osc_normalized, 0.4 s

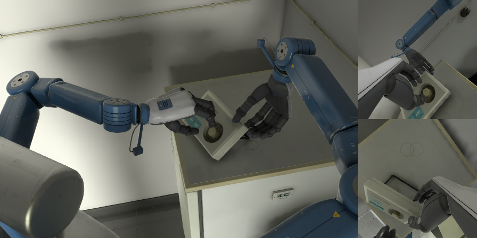R 712 -142 106, -65 47 -60, 52 -29 -80, 58, tips 21 28 177, 30 105 178, 6 108 178, -18 107 173, -39 111 155. L 624 -37 120, 53 -29 -80, -54 61 -58, 37, tips 21 -37 177, 34 -95 178, 9 -95 178, -14 -57 94, -30 -56 85. Camera -7 -419 869, 58 43 -70, 54 -84 -7

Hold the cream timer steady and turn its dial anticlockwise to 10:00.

[-0.038, 0.026, -0.028, 0.000, 0.000, 0.000, 0.52, 0.000, 0.088, -0.003, 0.000, -0.084, 0.002, -0.002, -0.084, 0.000, 0.000, -0.088, 0.000, 0.000, -0.085, 0.000, 0.091, -0.055, -0.132, 0.000, 0.000, 0.000, 0.56, 0.001, -0.024, -0.001, 0.000, 0.017, 0.000, 0.000, 0.018, 0.000, 0.000, -0.006, 0.001, 0.005, 0.000, -0.002]
